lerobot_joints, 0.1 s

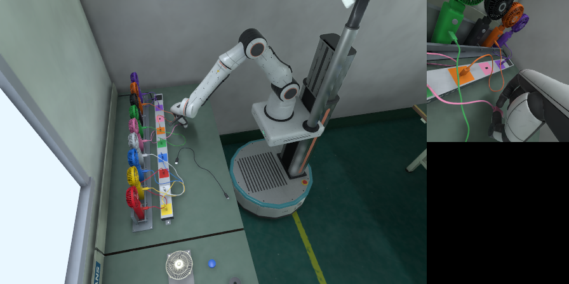R joints -3 31 107 140 -61 -52, 617 -115 38, -11 -11 -99, 34 -94 7, 2, tips 25 49 154, 26 82 157, 9 63 93, -14 59 83, -31 58 76. Torso joints 480. Base. Camera 688 956 1137, -15 -62 -77, -97 25 -1
{"j1.pos": -3.4, "j2.pos": 31.5, "j3.pos": 106.9, "j4.pos": 140.1, "j5.pos": -61.1, "j6.pos": -52.2, "grip.pos": 1, "thumb_x.pos": 24.7, "thumb_y.pos": 49.4, "thumb_z.pos": 154.2, "index_x.pos": 25.5, "index_y.pos": 82.1, "index_z.pos": 156.7, "middle_x.pos": 9.3, "middle_y.pos": 62.9, "middle_z.pos": 93.0, "ring_x.pos": -14.4, "ring_y.pos": 59.3, "ring_z.pos": 83.4, "little_x.pos": -30.7, "little_y.pos": 58.4, "little_z.pos": 75.6, "t1.pos": 479.5, "forward.pos": 0.0, "left.pos": 0.0, "turn_left.pos": 0.0}

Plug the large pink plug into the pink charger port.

{"j1.pos": -3.0, "j2.pos": 32.6, "j3.pos": 103.5, "j4.pos": 142.9, "j5.pos": -63.9, "j6.pos": -45.6, "grip.pos": 0, "thumb_x.pos": 24.4, "thumb_y.pos": 51.5, "thumb_z.pos": 153.2, "index_x.pos": 25.6, "index_y.pos": 79.9, "index_z.pos": 155.5, "middle_x.pos": 9.3, "middle_y.pos": 62.5, "middle_z.pos": 93.2, "ring_x.pos": -14.8, "ring_y.pos": 59.8, "ring_z.pos": 83.1, "little_x.pos": -30.0, "little_y.pos": 58.0, "little_z.pos": 76.2, "t1.pos": 479.4, "forward.pos": 0.0, "left.pos": 0.1, "turn_left.pos": 0.0}
